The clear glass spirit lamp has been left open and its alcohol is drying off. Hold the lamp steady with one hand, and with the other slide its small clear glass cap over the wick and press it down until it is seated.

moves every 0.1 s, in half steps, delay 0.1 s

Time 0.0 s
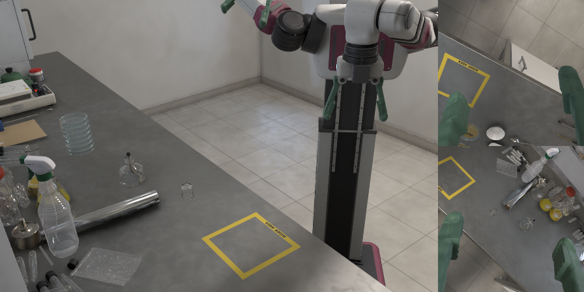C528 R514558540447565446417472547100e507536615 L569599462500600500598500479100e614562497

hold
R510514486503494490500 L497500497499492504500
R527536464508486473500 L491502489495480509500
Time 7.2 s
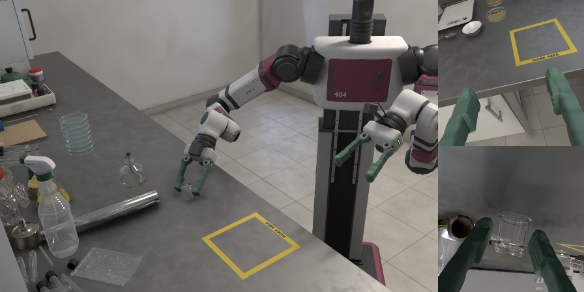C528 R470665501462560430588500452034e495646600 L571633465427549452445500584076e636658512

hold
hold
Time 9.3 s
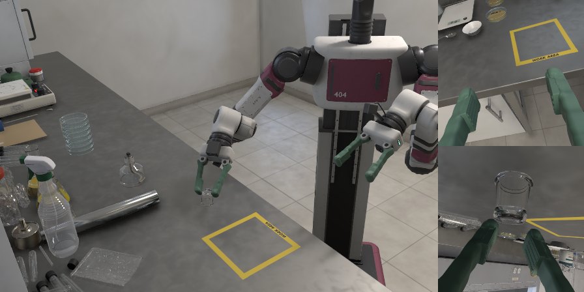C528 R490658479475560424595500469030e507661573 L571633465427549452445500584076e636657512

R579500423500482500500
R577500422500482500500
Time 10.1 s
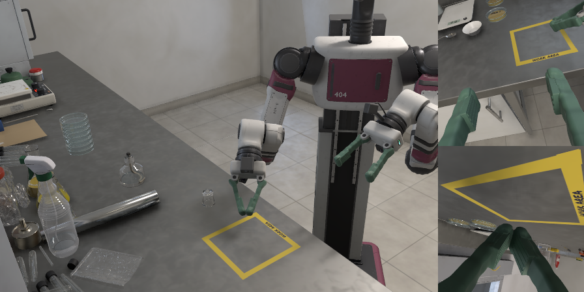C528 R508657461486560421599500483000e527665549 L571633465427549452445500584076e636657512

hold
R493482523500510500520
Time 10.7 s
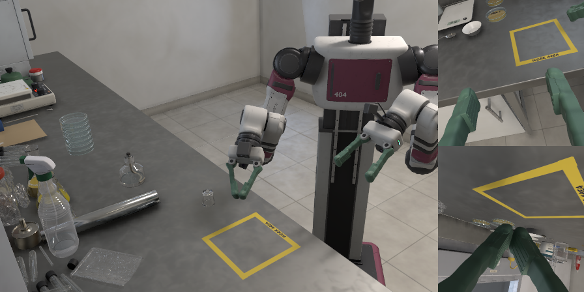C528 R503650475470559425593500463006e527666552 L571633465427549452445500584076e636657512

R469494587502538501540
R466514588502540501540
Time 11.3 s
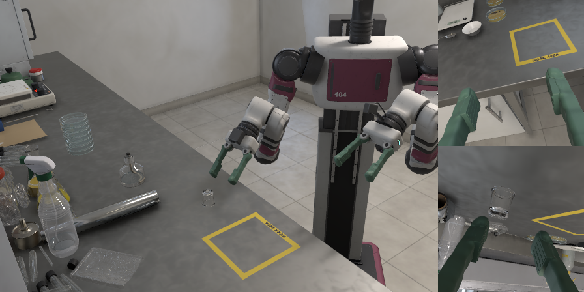C528 R494656500445559441573500432058e534673565 L571633465427549452445500584076e636657512

hold
R498502499500502500500
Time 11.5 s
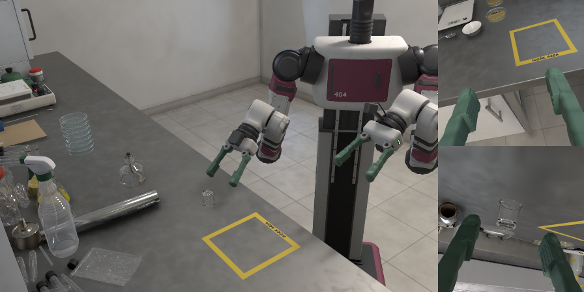C528 R494657501444560442572500431076e534673566 L571633465427549452445500584076e636657512

hold
hold
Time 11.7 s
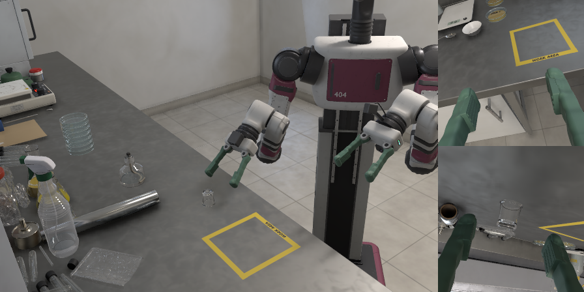C528 R494657501444560442572500430075e535674566 L571633465427549452445500584076e636657512

R487512488500500500490
R472524473501500498480
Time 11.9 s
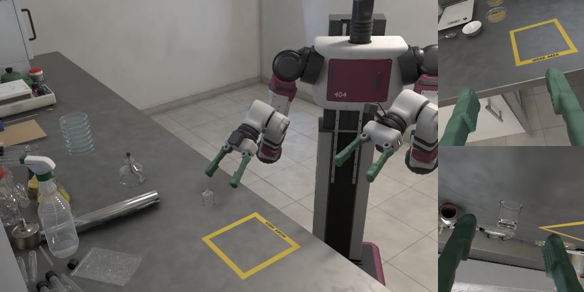C528 R492659499444560442572500430075e534673567 L571633465427549452445500584076e636657512

R463530469
R463530469500500500470
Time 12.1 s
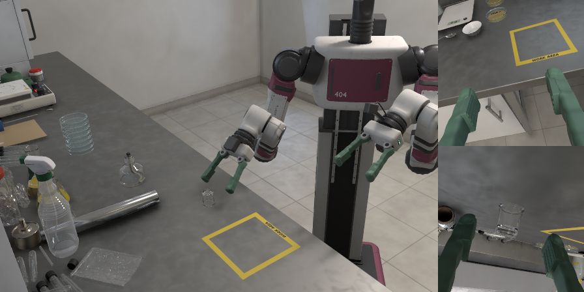C528 R489661496444560443572500430073e529672568 L571633465427549452445500584076e636657512

R470526473
R481518480
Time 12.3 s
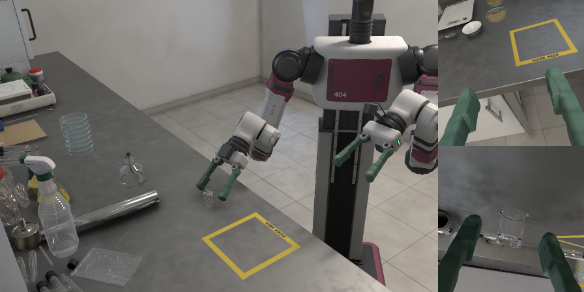C528 R485665493444560443572500430057e527671568 L571633465427549452445500584076e636657512

R490508491
hold
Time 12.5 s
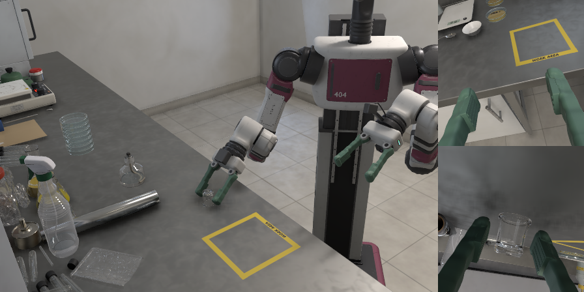C528 R484666491444560443572500430045e526671569 L571633465427549452445500584076e636657512

R500500500
R500500500500500500460
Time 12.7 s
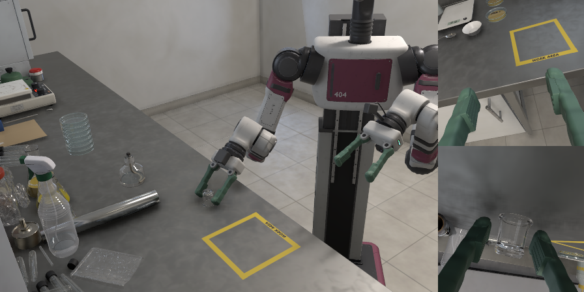C528 R484666491444560443572500430045e526671569 L571633465427549452445500584076e636657512

R500500500500500500460
R500500500500500500460
R500500500500500500460
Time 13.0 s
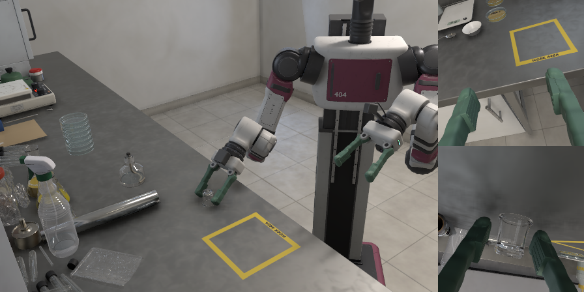C528 R484666491444560443572500430041e526671569 L571633465427549452445500584076e636657512

R500500500500500500462
hold
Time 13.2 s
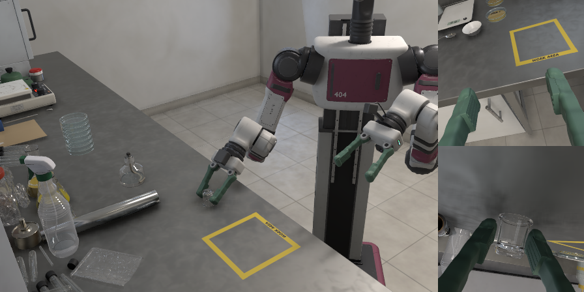C528 R484666491444560443572500430030e526671569 L571633465427549452445500584076e636657512

hold
hold
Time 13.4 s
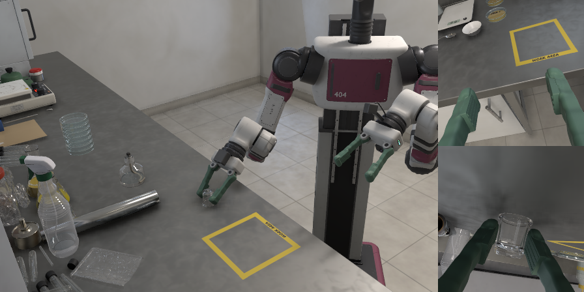C528 R484666491444560443572500430029e526671569 L571633465427549452445500584076e636657512

hold
hold
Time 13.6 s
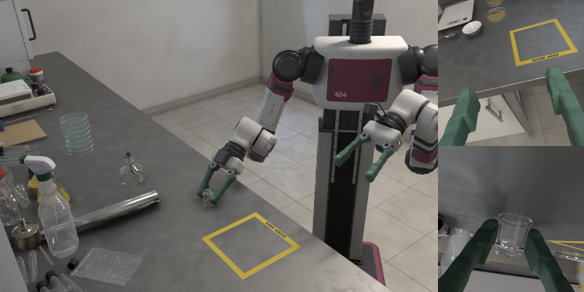C528 R484666491444560443572500430029e526671569 L571633465427549452445500584076e636657512

hold
hold
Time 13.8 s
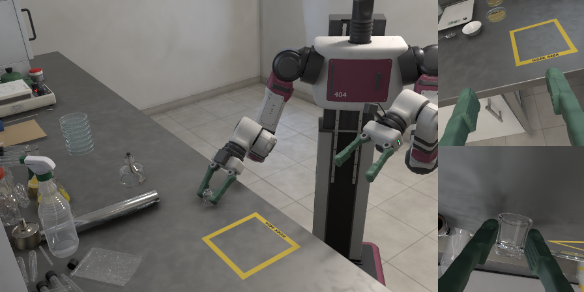C528 R484666491444560443572500430029e526671569 L571633465427549452445500584076e636657512

R505478497500498500500
R512460489500494500500
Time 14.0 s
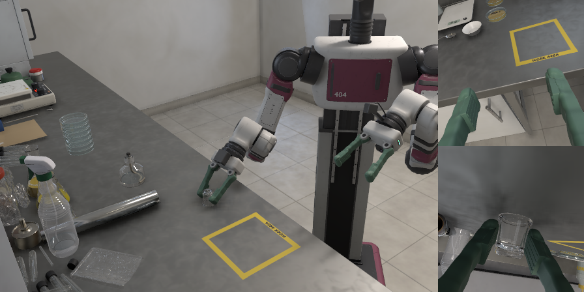C528 R484665491444560443572500430029e525671568 L571633465427549452445500584076e636657512

R528460467500486500500
R547472445500478500500
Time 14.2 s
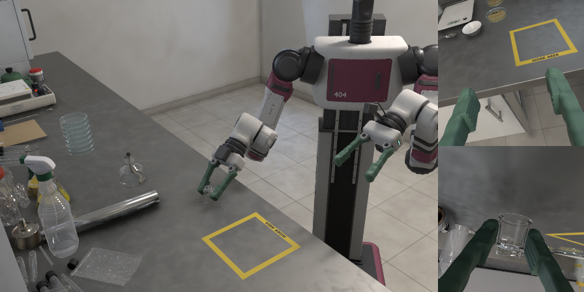C528 R487659488447560440575500434029e525669563 L571633465427549452445500584076e636657512

R562486430500470500500
R568496424500468500500
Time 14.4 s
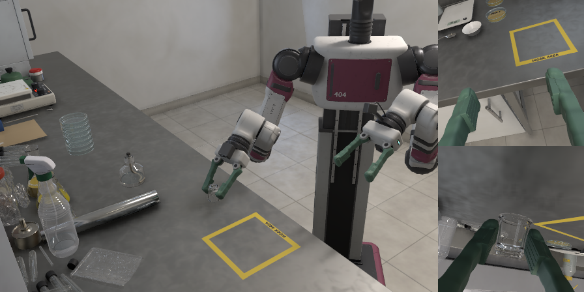C528 R491658483452560436580500440029e529669557 L571633465427549452445500584076e636657512

R569500420498466499500
R569500420498466499500
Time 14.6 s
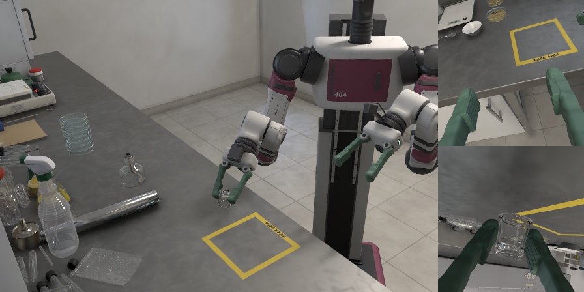C528 R499658474460560431587500451029e534668551 L571633465427549452445500584076e636657512

R568498422498466499500
R570498423500466500500
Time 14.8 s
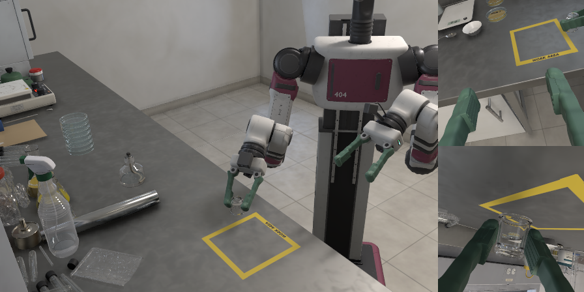C528 R506658465469560426592500462029e538667546 L571633465427549452445500584076e636657512

R570500424500466500500
R570502424498466499500
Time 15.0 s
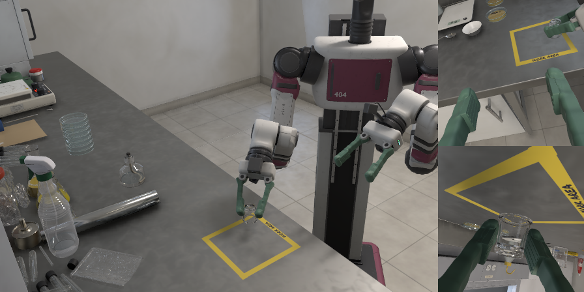C528 R516658454482560422597501477029e541664541 L571633465427549452445500584076e636657512

R567502426498468499500
R562506430500470500500
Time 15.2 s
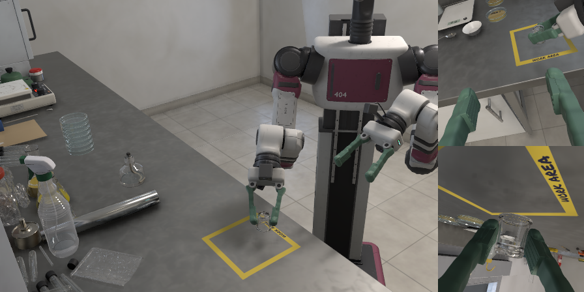C528 R522658448489560421599500487029e543662536 L571633465427549452445500584076e636657512

R549520446500476500500
R533532466499484498500
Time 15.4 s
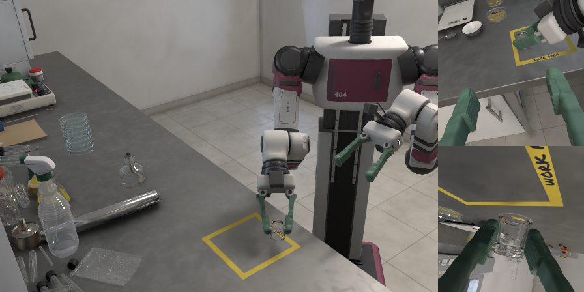C528 R528659440497560420600501497029e544659533 L571633465427549452445500584076e636657512

R515534484499492498500
R503530497
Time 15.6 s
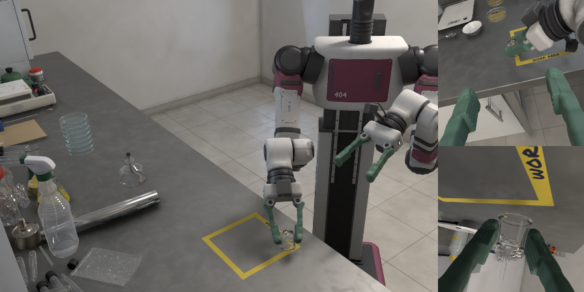C528 R531664437502560420600500503029e545659533 L571633465427549452445500584076e636657512

R499518502
hold
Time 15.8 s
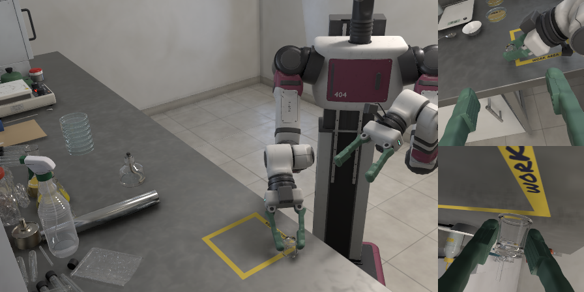C528 R531666437502560420600500503029e545660534 L571633465427549452445500584076e636657512

hold
R500502500
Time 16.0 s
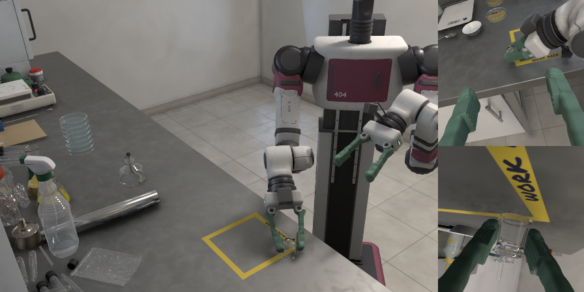C528 R531666437502560420600500503029e545660534 L571633465427549452445500584076e636657512

R500502500500498500517
hold
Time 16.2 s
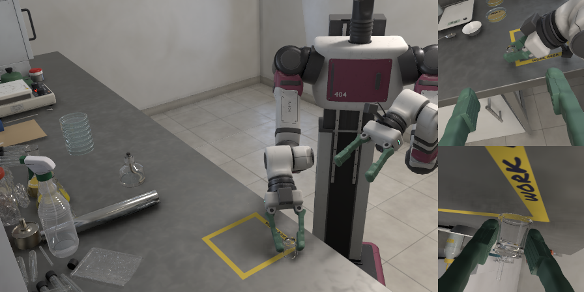C528 R531666437503560420600500504029e545660534 L571633465427549452445500584076e636657512

hold
hold
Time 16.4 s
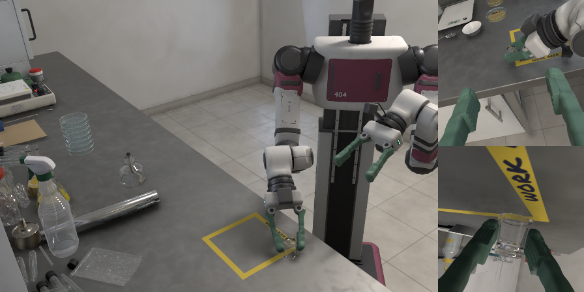C528 R531666437503560420600500504029e545660534 L571633465427549452445500584076e636657512

hold
hold
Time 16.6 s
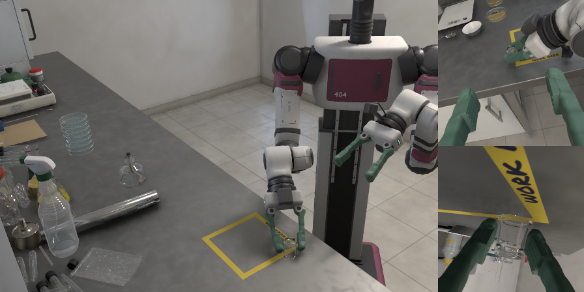C528 R531666437503560420600500504040e545660534 L571633465427549452445500584076e636657512

hold
hold
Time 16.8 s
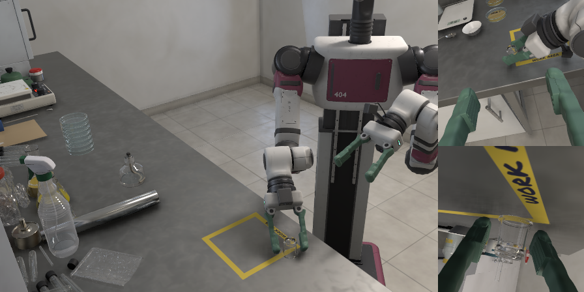C528 R531666437503560420600500504046e545660534 L571633465427549452445500584076e636657512

R499496502500502500516
R500480515
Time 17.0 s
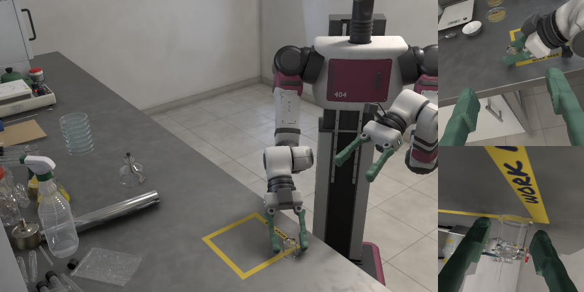C528 R531666437503560420600500503050e545660534 L571633465427549452445500584076e636657512

R499464531500500500524
R492450548500502500500
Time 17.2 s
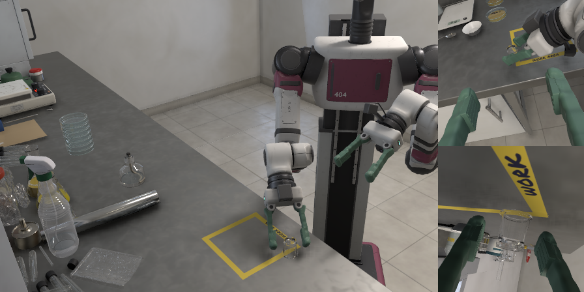C528 R531662440502560420600500503067e545661535 L571634465427549452445500584076e636657512

R480444561500506500521
R455458575500518500500
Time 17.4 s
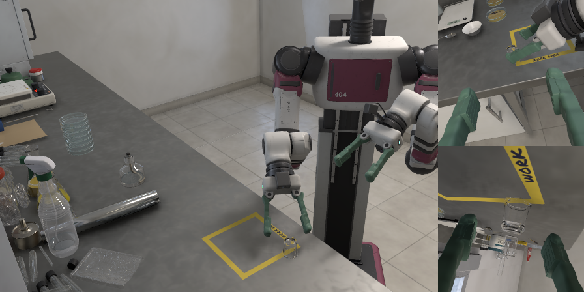C528 R529656447501559420600500501078e543662537 L571633465427549452445500584076e636657512

R430476584500530500521
R414492588500536500500
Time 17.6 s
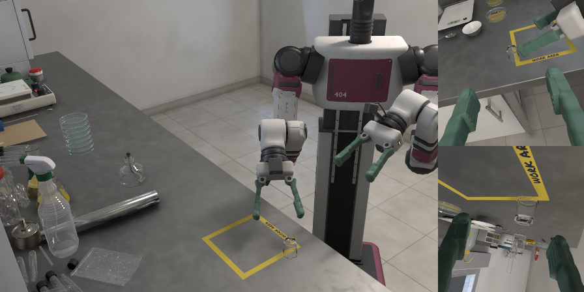C528 R522653456492559420599500490095e540664541 L571633465427549452445500584076e636657512

R408502588500538500500
R406504587500540500500
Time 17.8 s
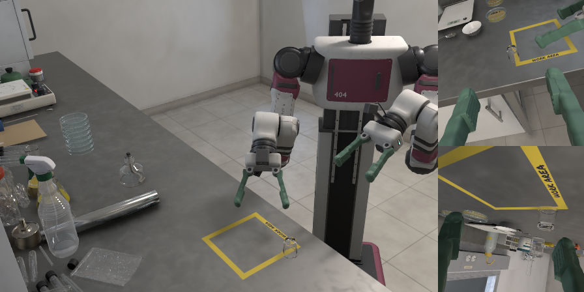C528 R512653466481559422597500476099e535667547 L571633465427549452445500584076e636657512

R407504585500540500500
R406504587499540502500
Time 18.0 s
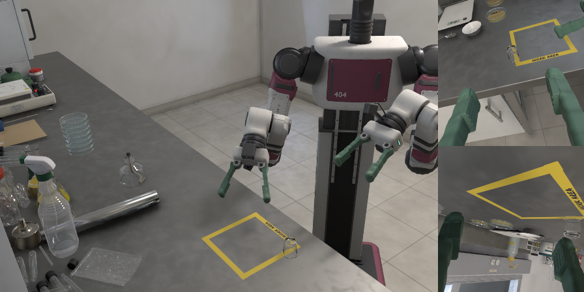C528 R502653475470559425592499462099e529668554 L571633465427549452445500584076e636657512

R408504588499542502500 L496502499
R408504588499542502500 L481510488
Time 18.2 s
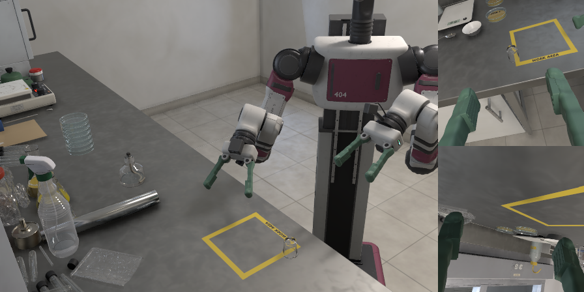C528 R492654485458558430585500448099e522668563 L571634465427549452445500584076e636657512

R408504588500540500500 L463522477
R408504588500540500500 L444532465
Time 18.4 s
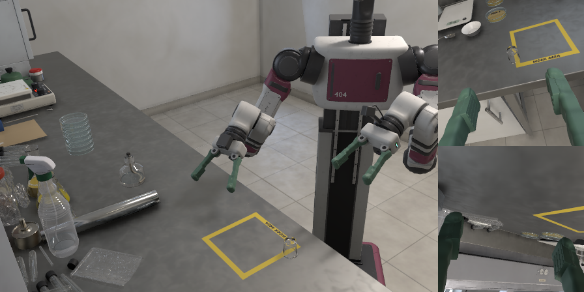C528 R483654495448558437577499436099e513665572 L567636462427549452445500584076e633657513

R408504588499540502500 L431540457
R408502588499540502500 L428544454
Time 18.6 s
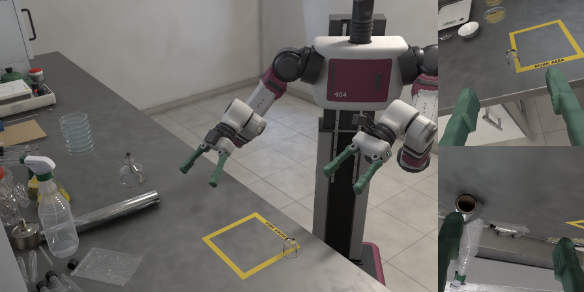C528 R470655507437558448563500423099e505659583 L557641456427549453445500584076e629656514

R410502588499540502500 L430544455
R412502589499540502500 L430542455
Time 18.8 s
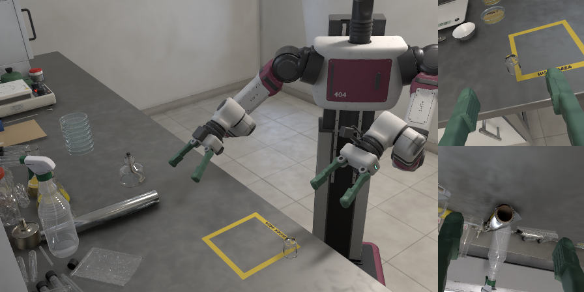C528 R462655514431557455554500416099e497649594 L551645453427549453445500584076e626654514

R415502586500538500500 L434540456
R426502574500534500500 L444534463
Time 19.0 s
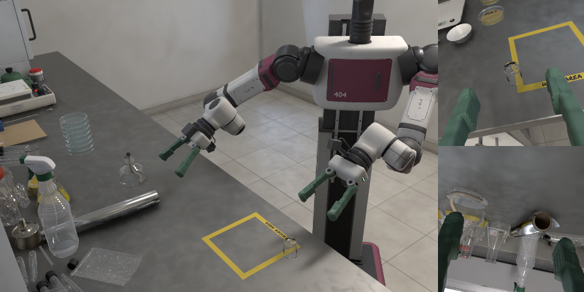C528 R451655526425557468539500408099e490635603 L542651447427549453446500584076e623650511

R443500559499526502500 L458524471
R470498533499516502500 L479512486
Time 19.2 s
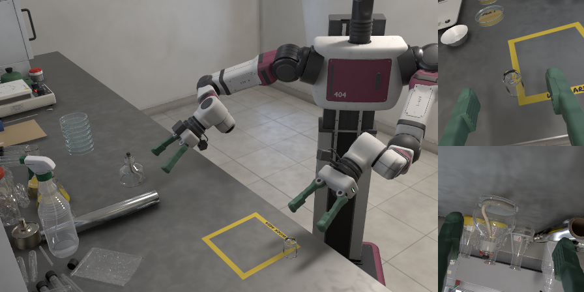C528 R446656530422557473532500405099e487625606 L539653445427549453446500584076e621646509

hold
L502500499
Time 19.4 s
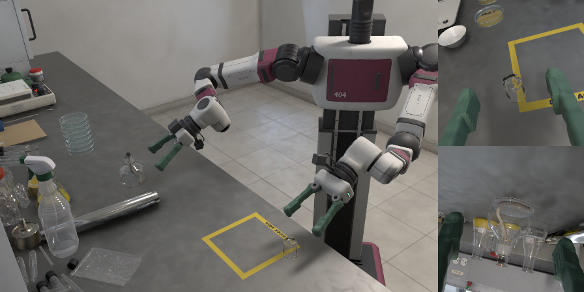C528 R445655532421557475529500404099e487623607 L538653444427549452445500584076e621646509

hold
R496502499 L499502498500500500490
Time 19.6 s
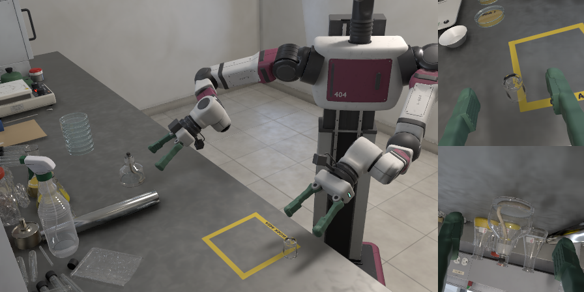C528 R445655532421557475529500404099e487623606 L538653444427549452445500584076e621646509

R479508494 L491510495
R462516487 L484522489500500500483
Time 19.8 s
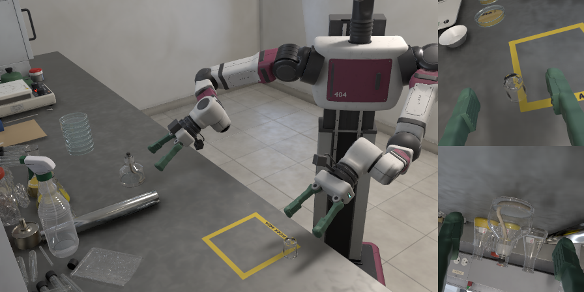C528 R442656531421557476529500404099e487625606 L537655443427549452445500584076e620645508

R447524481 L480530484
R440528478 L478534483500500500478
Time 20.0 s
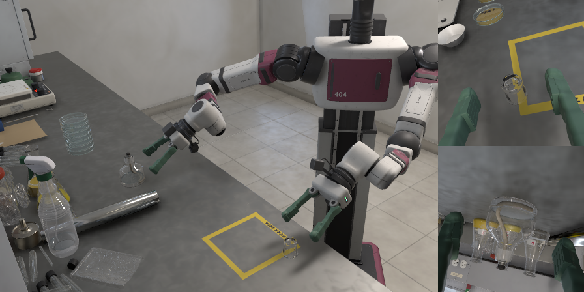C528 R436659528421557476529500404099e488630603 L535658441427549452445500584064e619643507

R445526480 L480532484
R455520483502498501490 L483526487500500500486
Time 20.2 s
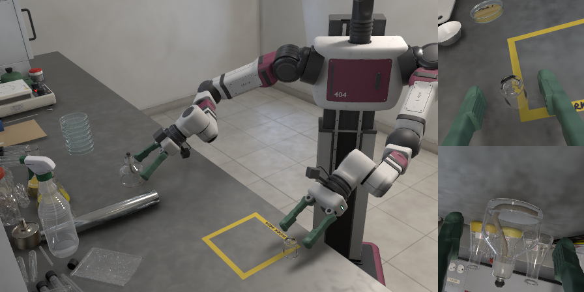C528 R431662527421557476529500404099e489635600 L533661440427549452445500584053e618640506

R464514487 L486520490
R476508491 L490516493
